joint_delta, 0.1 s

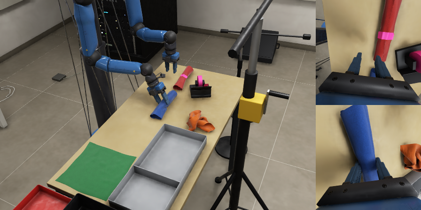R joints -14 -10 96 -7 -61 106, 461 -144 30, 44 0 -90, 90 0 44, 43. L joints -21 -1 106 0 -105 -68, 400 90 106, -1 0 -100, 100 0 -1, 40. Torso joints 844. Base. Camera 1190 -1476 1165, -40 69 -60, 89 46 -6

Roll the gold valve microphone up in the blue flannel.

R496484502487547513491
